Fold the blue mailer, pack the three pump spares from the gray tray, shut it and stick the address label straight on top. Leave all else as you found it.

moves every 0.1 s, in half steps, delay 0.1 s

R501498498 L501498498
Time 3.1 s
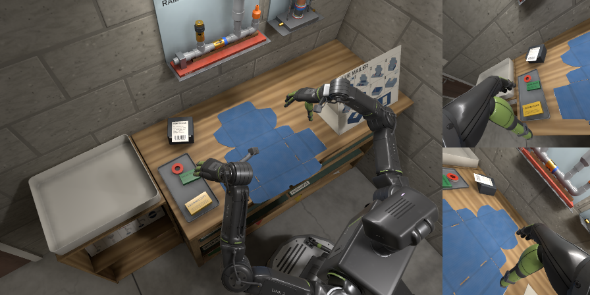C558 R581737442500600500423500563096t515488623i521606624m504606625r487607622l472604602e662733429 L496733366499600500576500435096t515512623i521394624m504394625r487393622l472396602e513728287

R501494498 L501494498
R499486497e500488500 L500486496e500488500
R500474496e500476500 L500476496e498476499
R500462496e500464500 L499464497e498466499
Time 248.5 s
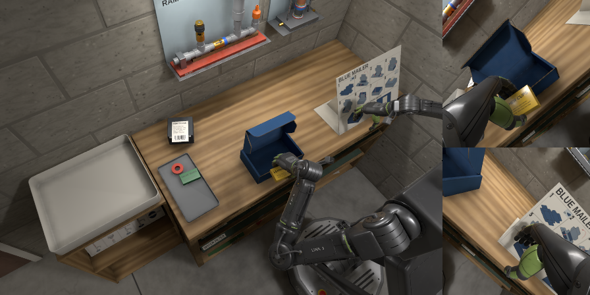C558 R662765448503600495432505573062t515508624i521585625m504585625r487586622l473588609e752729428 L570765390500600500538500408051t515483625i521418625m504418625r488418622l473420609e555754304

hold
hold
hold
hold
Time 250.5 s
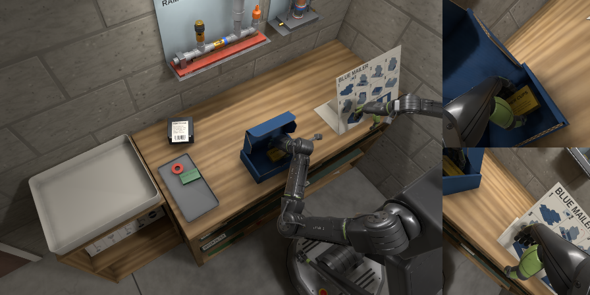C558 R662765448503600495432506573062t515508624i521585625m504585625r487586622l473588609e753729429 L571789424500600500548500412051t515483625i521418625m504418625r488418622l473420609e568763330

L499516497t500501500i500499500m500499500r500499500l500499500
L499504497t500503500i500497500m500497500r501497500l500496500
Lt500505500i500495500m500495500r500494500
Lt500511500i500492500m500492500r500492500l500490499
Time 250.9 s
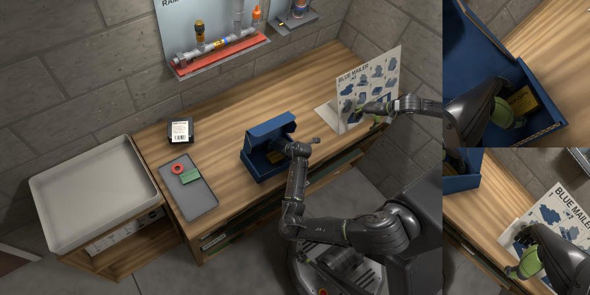C558 R662765448503600495432506573062t515508624i521585625m504585625r487586622l473588609e753729429 L571792424500600500548500412055t515486625i521416625m504416625r488416622l473419609e569763329

Lt500509500i500496500m500496500r500496500
Li500499500m500499500
Lt500501500l500499500
hold
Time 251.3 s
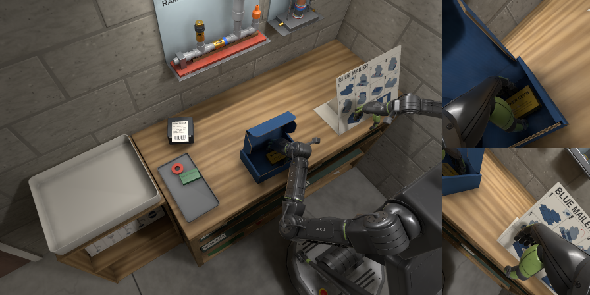C558 R662765448503600495432506573062t515508624i521585625m504585625r487586622l473588609e753729429 L571792424500600500548500412070t515495625i521411625m504411625r488410622l473409608e568763329

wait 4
L499498497
L498498496
hold
hold
hold
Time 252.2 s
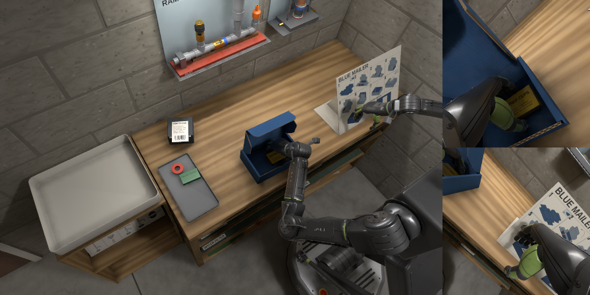C558 R662765448503600495432506573062t515508624i521585625m504585625r487586622l473588609e753729429 L570792424500600500548500412069t515495625i521411625m504411625r488410622l473409608e568763329

L499490497
L499478497
L499454497
L503432495
L506418487
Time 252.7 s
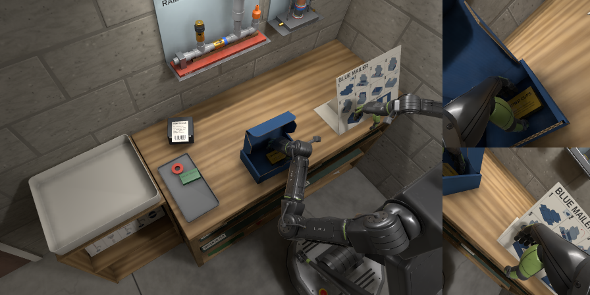C558 R662765448503600495432506573062t515508624i521585625m504585625r487586622l473588609e753729429 L570787424500600500548500412069t515495625i521411625m504411625r488410622l473409608e567762330

L512414474e479476515
L522424455e479482499
L528440435l500499500
L515460417498504499500
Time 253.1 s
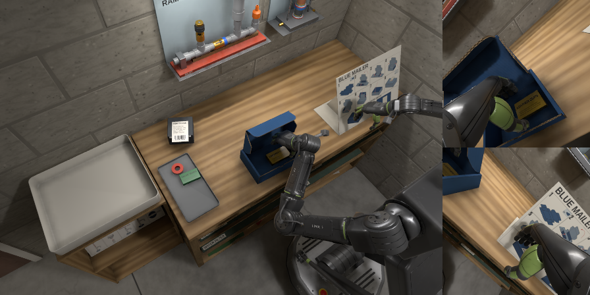C558 R662765448503600495432506573062t515508624i521585625m504585625r487586622l473588609e753729429 L573770418500600500548500412069t515495625i521411625m504411625r488410622l473409608e563758332

L496478410495508497500t500501500i500499500m500499500r500500499
L478492408492512497500
L467498415492512497500r500499500
L471500434495510497500
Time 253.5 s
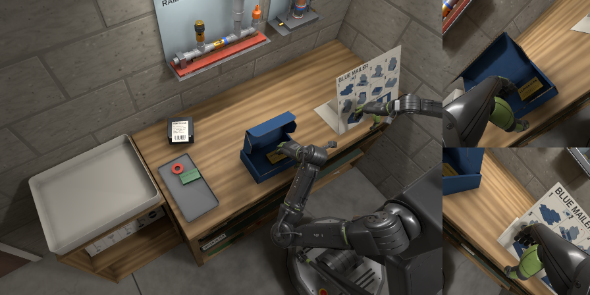C558 R662765448503600495432506573062t515508624i521585625m504585625r487586622l473588609e753729429 L573765400501600498544498410070t515496625i521411625m504410625r488411621l473408608e559757319

L482500458497506498500
L493500481
L499500494
hold
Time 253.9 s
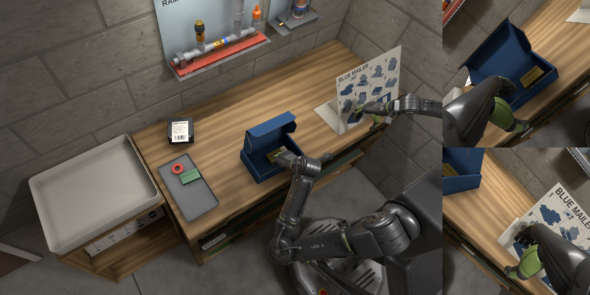C558 R662765448503600495432506573062t515508624i521585625m504585625r487586622l473588609e752729429 L569765390502600495539495408070t515496625i521410625m504410625r488410622l473408608e556755308

hold
hold
B500506500
B501516500
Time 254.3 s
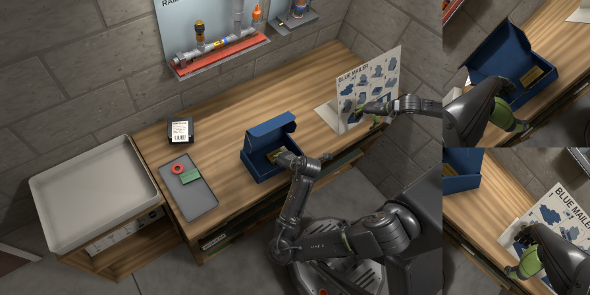C558 R662765448503600495432506573062t515508624i521585625m504585625r487586622l473588609e753729429 L569765390502600495539495408070t515496625i521410625m504410625r488410622l473408608e556755308

B503527500
B504538500
B504547500
B504554499
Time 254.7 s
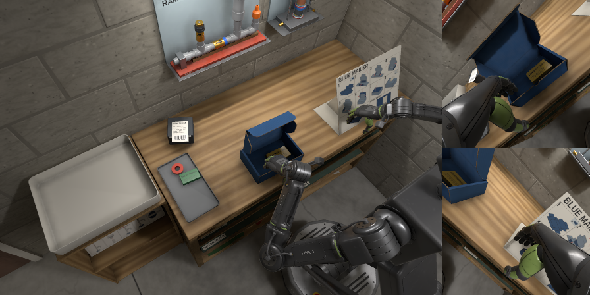C558 R650765442503600495432506573062t515508624i521585625m504585625r487586622l473588609e742730424 L558765384502600495539495408070t515496625i521410625m504410625r488410622l473408608e546755303

B505559499
B505563499
B505563500
B506562500
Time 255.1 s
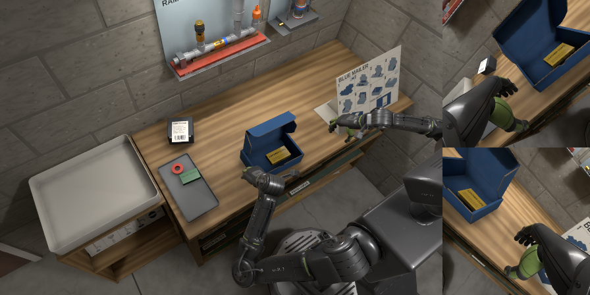C558 R627765429503600495433506574062t515508624i521585625m504585625r487586622l473588609e721729412 L534765372502600495539495408070t515496625i521410625m504410625r488410622l473408608e524755291

B506559500
B505554500
B504547500
B503539500
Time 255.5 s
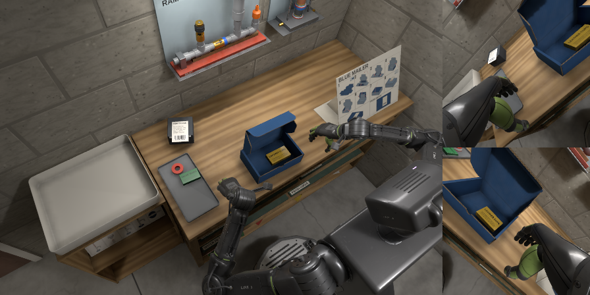C558 R604764417504600495433506574062t515508624i521585625m504585625r487586622l473588609e698729400 L511765360502600495539495408070t515496625i521410625m504410625r488410622l473408608e501755280

B502529500
B501518500
B501508500
hold
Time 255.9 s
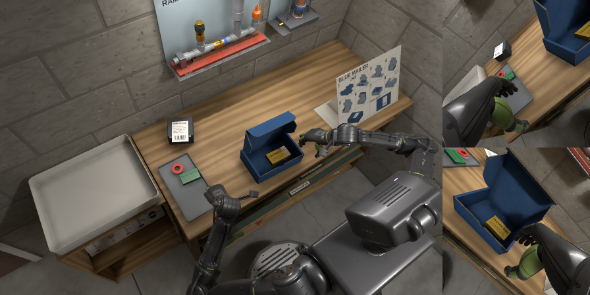C558 R595764412504600496433506574062t515508624i521585625m504585625r487586622l473588609e686729393 L502765355502600495539495408070t515496625i521410625m504410625r488410622l473408608e489755273

hold
hold
hold
hold
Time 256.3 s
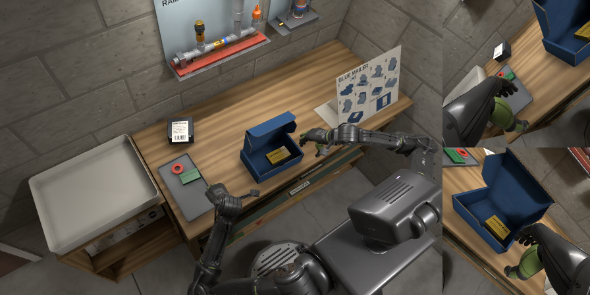C558 R595765413503600495433506574062t515508624i521585625m504585625r487586622l473588609e686729393 L502765355502600495539495408070t515496625i521410625m504410625r488410622l473408608e489755273

hold
hold
hold
L494500510
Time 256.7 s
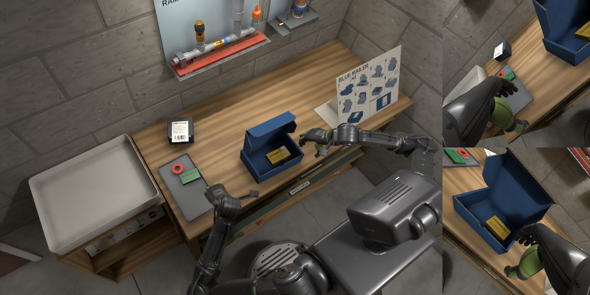C558 R595765412503600495433506574062t515508624i521585625m504585625r487586622l473588609e686729393 L502765355502600495539495408070t515496625i521410625m504410625r488410622l473408608e489755273

L482504524t500501500i500501500r500501500
L465510547502498501500t500496500i500503500m500501500
L451514569503496502500t500499500i500501500l500501500
L444516580t500497500i500502500m500502500
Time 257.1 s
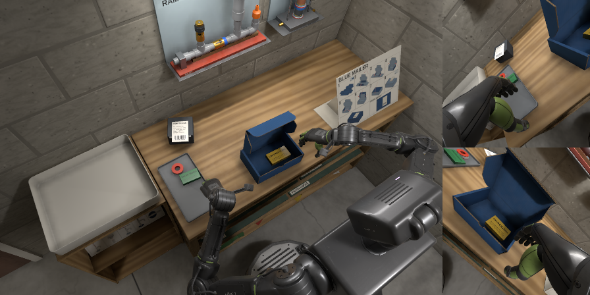C558 R595765412503600495433506574062t515508624i521585625m504585625r487586622l473588609e686729393 L496767363502600495540495408068t515495625i521412625m504410625r488410622l473408608e489755277

L442516584504498500500t500502500i500501500m500500499r500501500
L442516584506498502500t500497500i500503500m500501500
L439516584505496503500t500501500i500501500r500501500l500501501
L442516584t500496500i500502500m500502500r500501500
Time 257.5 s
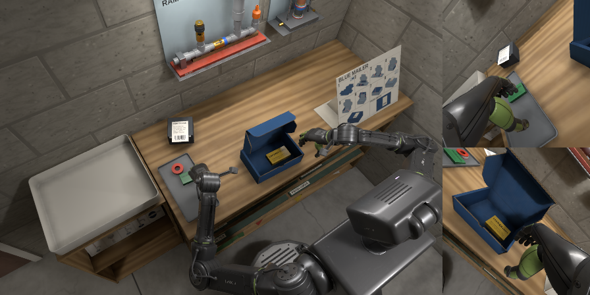C558 R595765412503600495433506574062t515508624i521585625m504585625r487586622l473588609e686729393 L484771382501600498541497409066t515493625i521414625m504411625r488411622l473409608e490753289

L447516575503496502500t500501500i500498500m500501500
L460512555
L476506534503498502500
L489500514
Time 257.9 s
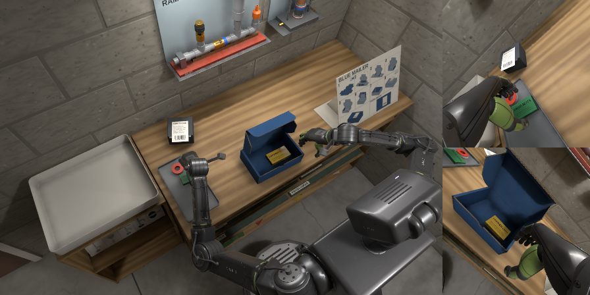C558 R595765413503600495433506574062t515508624i521585625m504585625r487586622l473588609e686729393 L473774396501600498543498410066t515493625i521413625m504413625r488412622l473410609e491750302

hold
hold
hold
L499510497
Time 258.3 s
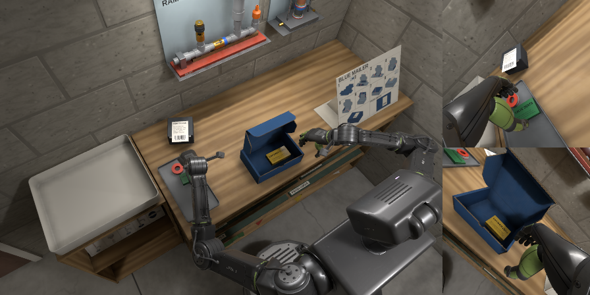C558 R595765412503600495433506574062t515508624i521585625m504585625r487586622l473588609e686729393 L473774398500600499544500410066t515494625i521412625m504413625r488412622l473411609e492749304

L496526495502502501500
L495548492
L494562491501504498500t500502500r500501500
L496562491t500497500i500503500m500501500
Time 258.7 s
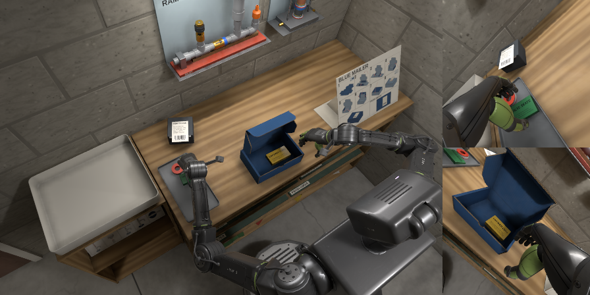C558 R595765412503600495433506574062t515508624i521585625m504585625r487586622l473588609e686729393 L472782397500600500543500410066t515494625i521412625m504413625r488412622l473411609e493751302

L497552493m500503500r500503500l500503500
L499534497t500497499i500503500
L501520498t500501500m500501500
L501508498t500495500i500505500m500502500
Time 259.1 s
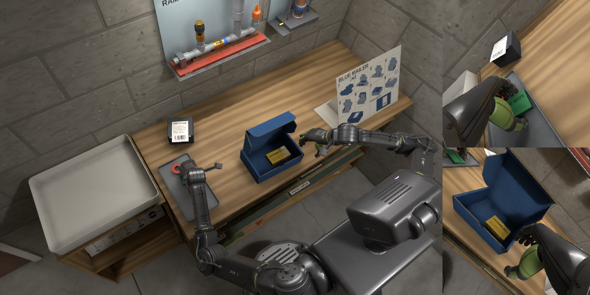C558 R595765412503600495433506574062t515508624i521585625m504585625r487586622l473588609e686729393 L471793396500600500542500409061t515491624i521415625m504415625r488415622l473414609e495755299

Lt500499500i500501500m500501500
hold
Lt500497500i500502500m500504500r500505500l500504500
Lt500496500i500503500m500501500
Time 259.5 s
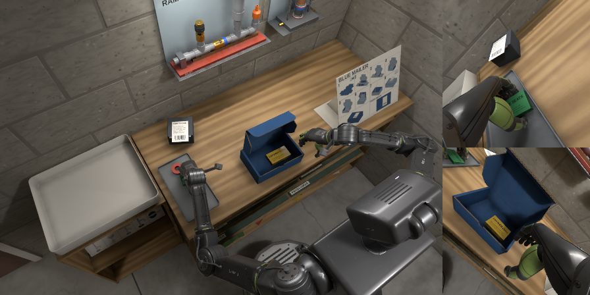C558 R595765412503600495433506574062t515508624i521585625m504585625r487586622l473588609e686729393 L471793396500600500542500409058t515490624i521417625m504416625r488415622l473414609e495755299

Lt500497500m500503500
Lt500495500i500503500
Li500504500m500505500r500504500l499504500
Lt500499500i500501500m500501500
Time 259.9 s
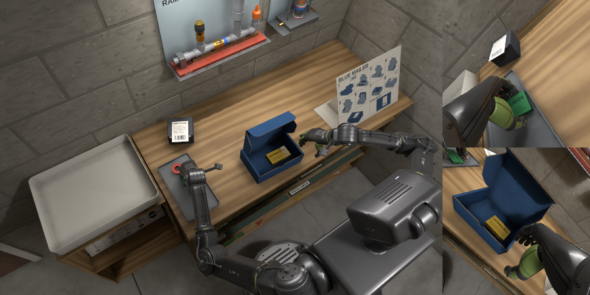C558 R595765412503600495433506574062t515508624i521585625m504585625r487586622l473588609e686729393 L471793396500600500542500409050t515485625i521421625m504419625r488419622l473418609e495755299

Lt500495500i500503500m500501500r500506500l500505500
Lt500489498i500505499m500502499r500501499
Lt501486498i500507499m500503499r500502499
Lr500503499l500501500
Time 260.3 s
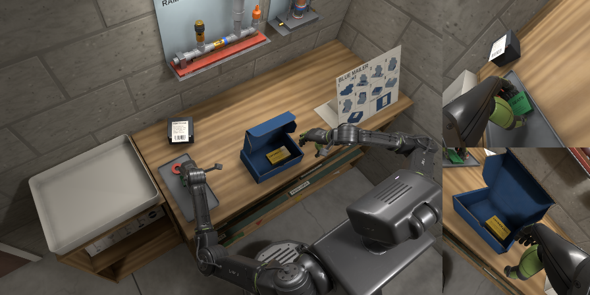C558 R595765412503600495433506574062t515508624i521585625m504585625r487586622l473588609e686729393 L471793396500600500542500409046t516483624i521422625m504421625r488422621l473423609e495755299

Lt500487498i500509499m500505500r500503500l500503500
hold
Lt500486498i500509499
hold
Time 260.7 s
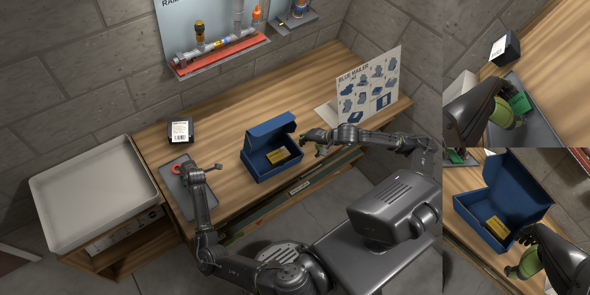C558 R595765412503600495433506574062t515508624i521585625m504585625r487586622l473588609e686729393 L471793396500600500542500409045t516483624i521423625m504423625r488423622l473426609e495755299

hold
L499488497
L499476497
L501454498
L501436498
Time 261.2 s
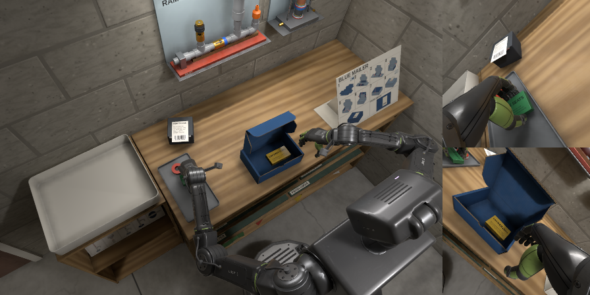C558 R595765412503600495433506574062t515508624i521585625m504585625r487586622l473588609e686729393 L471788396500600500542500409045t516483624i521423625m504423625r488423622l473426609e494754300

L505420492
L513416480
L530434457
L548456436500502500500
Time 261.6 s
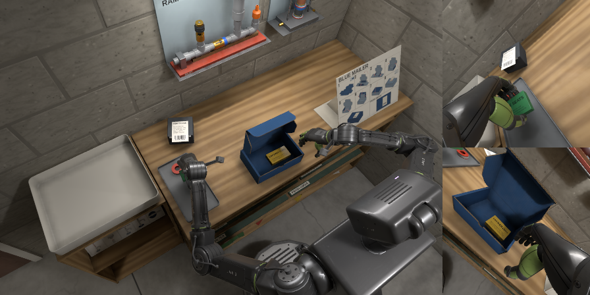C558 R595765412503600495433506574062t515508624i521585625m504585625r487586622l473588609e686729393 L473774393500600501542500409045t516483625i521423625m504423625r488423622l473426609e491751300

L561474420
L565482413498502499500e491512432
L566486412498502499500
L566486412498504499500
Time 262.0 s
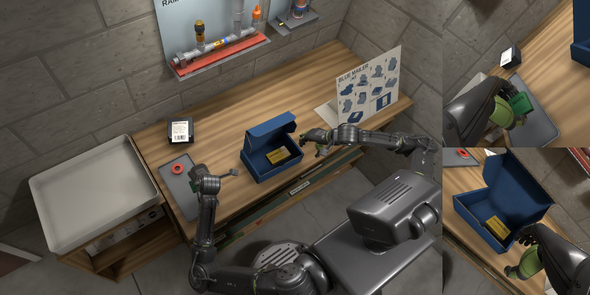C558 R595765412503600495433506574062t515508624i521585625m504585625r487586622l473588609e686729393 L486768376500600501541501409045t516483625i521423625m504423625r488423622l473426609e489754287

L567484414t499486498r500503500
L559486422
L545490441500502500500
L529494462
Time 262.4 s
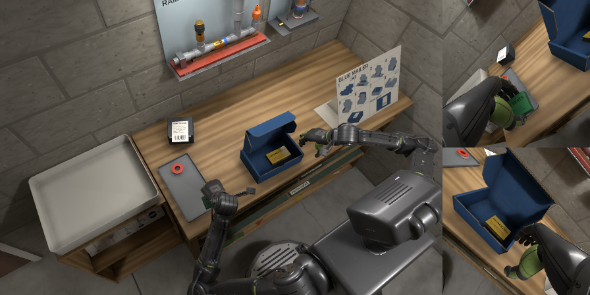C558 R595765412503600495433506574062t515508624i521585625m504585625r487586622l473588609e686729393 L500765359500600501539501408045t515483625i521424625m504423625r487423622l473426609e489755274

L515496481
L504498493498500499500
hold
hold
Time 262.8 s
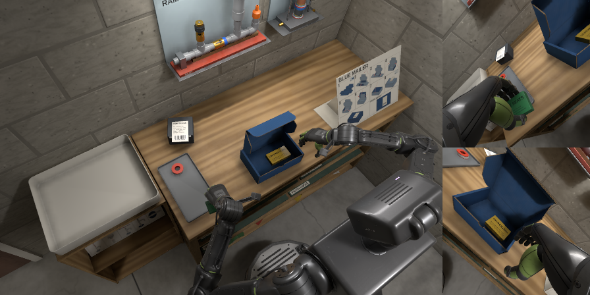C558 R595765412503600495433506574062t515508624i521585625m504585625r487586622l473588609e686729393 L502765355500600500539500408045t515483625i521424625m504423625r487423622l473426609e489755270

B500498500
B499492500
B499483500
B498473500
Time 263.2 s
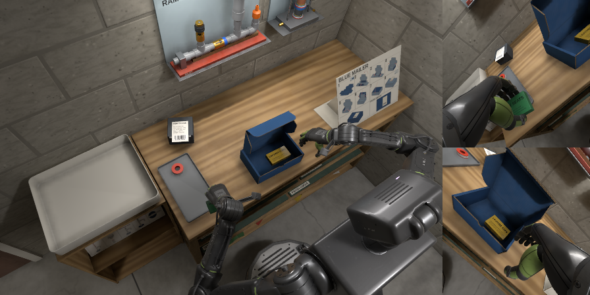C558 R597764413504600496433506574062t515508624i521585625m504585625r487586622l473588609e689729395 L504765356500600500539500408045t515483625i521424625m504423625r487423622l473426609e492755272

B498464500
B497456500
B497451500
B496446500
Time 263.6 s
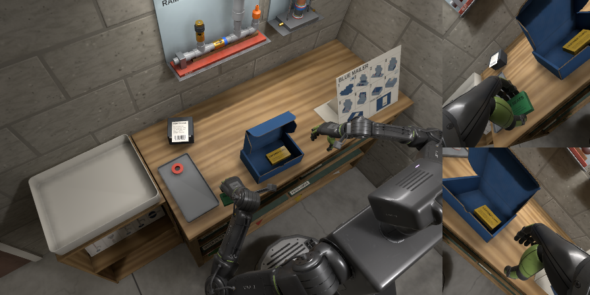C558 R611765421503600495433506574062t515508624i521585625m504585625r487586622l473588609e700729401 L519765365500600500538500408045t515483625i521424625m504423625r487423622l473426609e503755279

B496441500
B496438500
B496437499
B496436499
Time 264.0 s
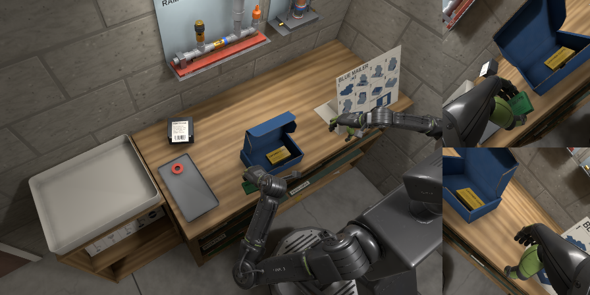C558 R634764434503600495433506574062t515508624i521585625m504585625r487586622l473588609e722729413 L541765377500600500538500408045t515483625i521424625m504423625r487423622l473426609e525755290

B496437500
B496440500
B496444500
B496449500
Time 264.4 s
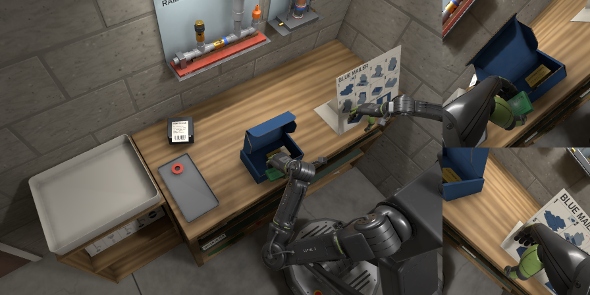C558 R659765447503600495433506574062t515508624i521585625m504585625r487586622l473588609e746729426 L566765391500600500538500408045t515483625i521424625m504423625r487423622l473426609e549755304

B497456500
B498462500
B498470500
L497500498 B498479500
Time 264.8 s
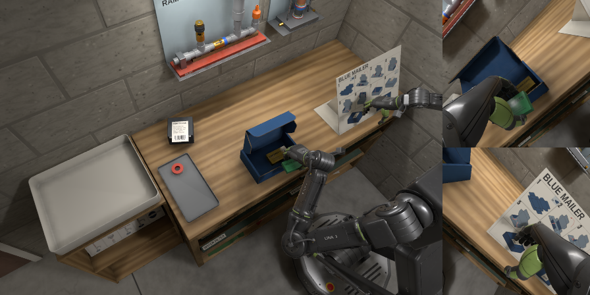C558 R675765456503600495433506574062t515508624i521585625m504585625r487586622l473588609e763729436 L582765399500600500538500408045t515483625i521424625m504423625r487423622l473426609e567755313

B499488500
hold
hold
hold
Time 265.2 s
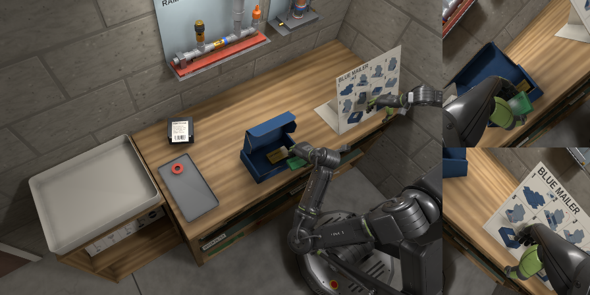C558 R678764458503600495433506574062t515508624i521585625m504585625r487586622l473588609e769730439 L586765401500600500538500408045t515483625i521424625m504423625r487423622l473426609e572755316

hold
hold
hold
hold
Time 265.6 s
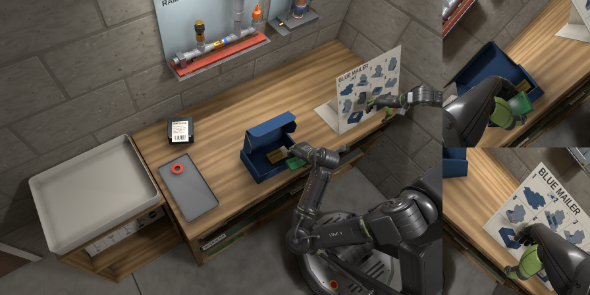C558 R679765458503600495433506574062t515508624i521585625m504585625r487586622l473588609e769729439 L586765401500600500538500408045t515483625i521424625m504423625r487423622l473426609e572755316

hold
L494500510500498500500
L486504526500494500500
L474510552500490500500
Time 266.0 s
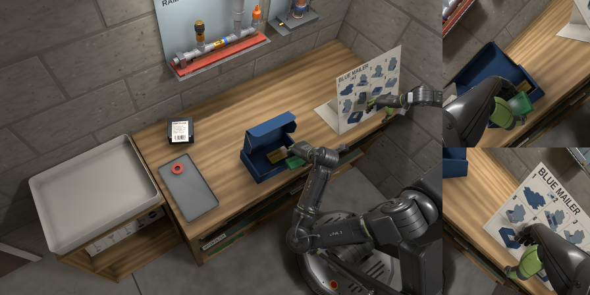C558 R678765458503600495433506574062t515508624i521585625m504585625r487586622l473588609e769729439 L585765403500600500539500408045t515483625i521424625m504423625r487423622l473426609e572755317

L463516573500488500500
L458528580500488500500
L461544572502490501500
L471558553
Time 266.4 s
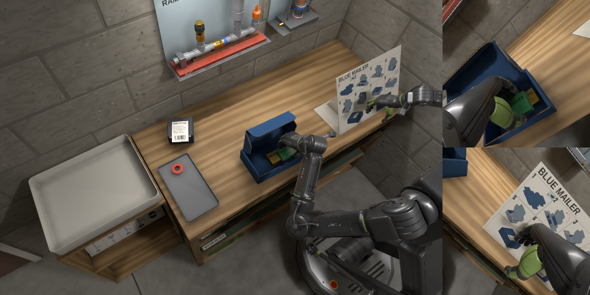C558 R678765458503600495433506574062t515508624i521585625m504585625r487586622l473588609e769729439 L577771419500600499547499412045t515483625i521424625m504423625r487423622l473426609e574756329

L482566531
L491560513
L496548502t500489498i499506499m500503499r501503499
L499530497t500496500i500502500m500501500r500501500
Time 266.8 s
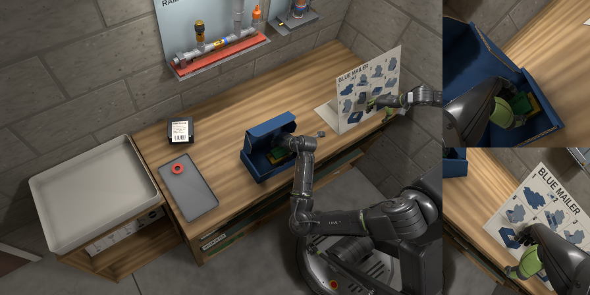C558 R678765458503600495433506574062t515508624i521585625m504585625r487586622l473588609e769729439 L573784425500600500548500412045t515483625i521424625m504423625r487423622l473426609e578759332

L499516497t500501500i500499500m500499500r500499500l500499500
Lt500503500i500497500m500496500r500496500l500496500
L501498498t500504500i500495500m500494500r500494500l500494500
Lt500509500i500490500m500491500r500491500l500490500
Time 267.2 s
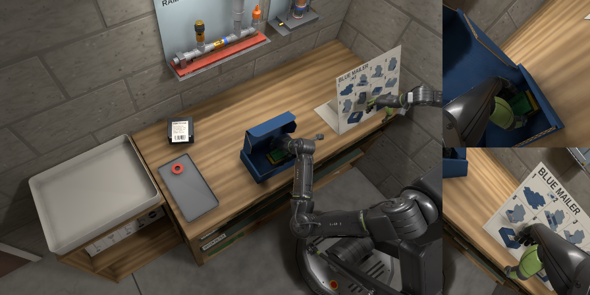C558 R678765458503600495433506574062t515508624i521585625m504585625r487586622l473588609e769729439 L573787425500600500548500412050t515486625i521421625m504420625r488421622l473424609e579761330

Lt500507500i500494500m500495500r500494500
Lt500504500
hold
Ll500499500
hold
Ll500499500
Lt500499500l500498500
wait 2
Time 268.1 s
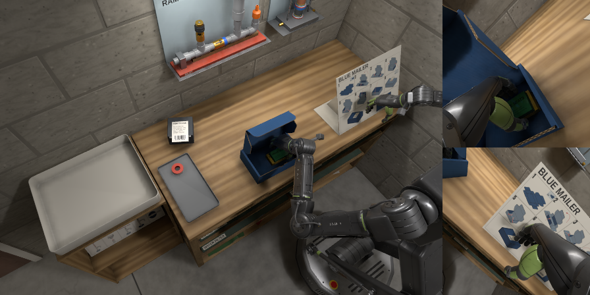C558 R678765458503600495433506574062t515508624i521585625m504585625r487586622l473588609e769729439 L573787425500600500548500412063t515492625i521414625m504414625r488414622l473412609e579761330

L499490497
L499480497
L502460497
L504442493t500501500i500499500m500499500r500499500l500499500
L510432480
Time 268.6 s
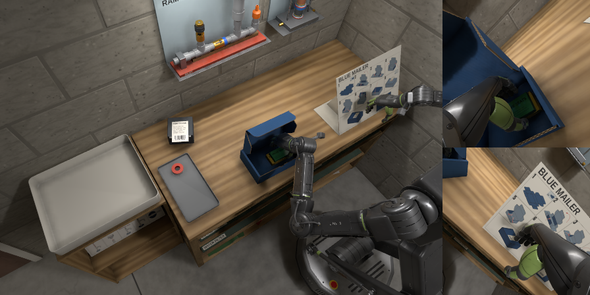C558 R678765458503600495433506574062t515508624i521585625m504585625r487586622l473588609e769729439 L573783425500600500548500412063t515492625i521414625m504414625r488414622l473412609e578760331

L519430462t500503500i500497500m500498500r500498500
L529440443498502499500i500498500m500498500l500499500
L538454429497504498500t500503500i500497500m500497500r500497500l500497499
L539472423495510497500m500498500
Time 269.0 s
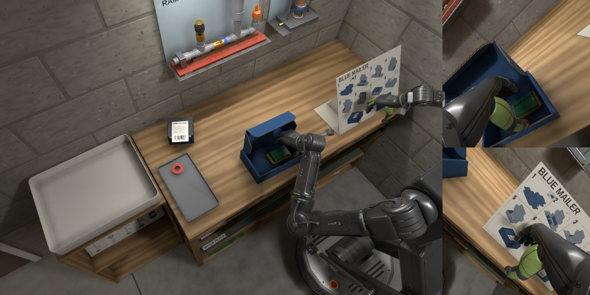C558 R678765458503600495433506574062t515508624i521585625m504585625r487586622l473588609e769729439 L577769418500600500548500412067t515494625i521412625m504412625r488412622l473411609e575757330

L536484425493514496500
L527494443493514496500
L516498463495510497500
L509498482
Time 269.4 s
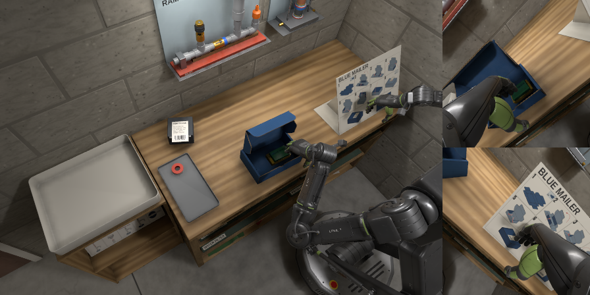C558 R678765458503600495433506574062t515508624i521585625m504585625r487586622l473588609e769729439 L585765403501600496540496408070t515496625i521411625m504411625r487410622l473410609e573756321

hold
hold
hold
B500503500
